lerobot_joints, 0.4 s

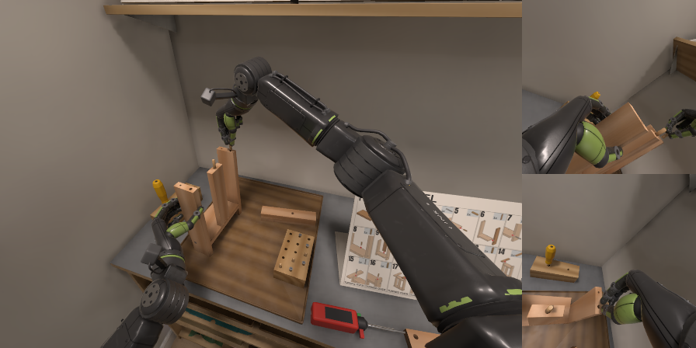R joints 90 12 -62 54 64 -76 12, 671 -52 324, 1 -1 -100, 90 44 0, 0, tips 15 40 125, 24 52 125, 6 54 126, -10 41 62, -22 39 56. L joints 14 23 -43 119 134 55 -26, 524 81 226, 79 -61 0, -61 -79 0, 53, tips 15 -12 124, 21 -80 125, 4 -81 125, -12 -81 122, -27 -76 109. Torso joints 449. Base. Head -13 38. Camera 108 -19 631, 77 -17 -61, -22 -98 0
{"right_j1.pos": 89.9, "right_j2.pos": 11.7, "right_j3.pos": -62.3, "right_j4.pos": 54.1, "right_j5.pos": 63.9, "right_j6.pos": -75.8, "right_j7.pos": 12.2, "right_grip.pos": 0, "right_thumb_x.pos": 15.1, "right_thumb_y.pos": 40.4, "right_thumb_z.pos": 124.8, "right_index_x.pos": 23.7, "right_index_y.pos": 52.2, "right_index_z.pos": 125.2, "right_middle_x.pos": 6.1, "right_middle_y.pos": 54.3, "right_middle_z.pos": 125.7, "right_ring_x.pos": -9.7, "right_ring_y.pos": 41.1, "right_ring_z.pos": 62.2, "right_little_x.pos": -21.6, "right_little_y.pos": 39.4, "right_little_z.pos": 56.1, "left_j1.pos": 13.6, "left_j2.pos": 23.0, "left_j3.pos": -42.6, "left_j4.pos": 119.3, "left_j5.pos": 133.8, "left_j6.pos": 54.6, "left_j7.pos": -26.4, "left_grip.pos": 55, "left_thumb_x.pos": 14.8, "left_thumb_y.pos": -12.5, "left_thumb_z.pos": 124.3, "left_index_x.pos": 20.9, "left_index_y.pos": -80.4, "left_index_z.pos": 125.1, "left_middle_x.pos": 4.0, "left_middle_y.pos": -81.0, "left_middle_z.pos": 125.2, "left_ring_x.pos": -12.5, "left_ring_y.pos": -81.4, "left_ring_z.pos": 122.2, "left_little_x.pos": -27.3, "left_little_y.pos": -75.6, "left_little_z.pos": 109.1, "t1.pos": 448.9, "forward.pos": 0.0, "left.pos": 0.0, "turn_left.pos": 0.0, "pan.pos": -12.7, "tilt.pos": 37.7}

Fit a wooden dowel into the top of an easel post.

{"right_j1.pos": 89.6, "right_j2.pos": 11.8, "right_j3.pos": -62.3, "right_j4.pos": 54.3, "right_j5.pos": 63.9, "right_j6.pos": -75.7, "right_j7.pos": 12.1, "right_grip.pos": 0, "right_thumb_x.pos": 15.1, "right_thumb_y.pos": 44.7, "right_thumb_z.pos": 123.6, "right_index_x.pos": 23.1, "right_index_y.pos": 50.5, "right_index_z.pos": 124.5, "right_middle_x.pos": 6.0, "right_middle_y.pos": 51.6, "right_middle_z.pos": 124.5, "right_ring_x.pos": -9.8, "right_ring_y.pos": 40.8, "right_ring_z.pos": 62.4, "right_little_x.pos": -21.4, "right_little_y.pos": 39.4, "right_little_z.pos": 56.0, "left_j1.pos": 13.6, "left_j2.pos": 23.1, "left_j3.pos": -42.6, "left_j4.pos": 119.3, "left_j5.pos": 133.9, "left_j6.pos": 54.6, "left_j7.pos": -26.3, "left_grip.pos": 40, "left_thumb_x.pos": 17.9, "left_thumb_y.pos": -65.4, "left_thumb_z.pos": 104.3, "left_index_x.pos": 20.4, "left_index_y.pos": -49.4, "left_index_z.pos": 116.3, "left_middle_x.pos": 4.1, "left_middle_y.pos": -64.0, "left_middle_z.pos": 121.2, "left_ring_x.pos": -12.3, "left_ring_y.pos": -74.4, "left_ring_z.pos": 121.3, "left_little_x.pos": -27.3, "left_little_y.pos": -75.9, "left_little_z.pos": 109.1, "t1.pos": 448.9, "forward.pos": 0.0, "left.pos": 0.0, "turn_left.pos": 0.0, "pan.pos": -12.7, "tilt.pos": 37.7}
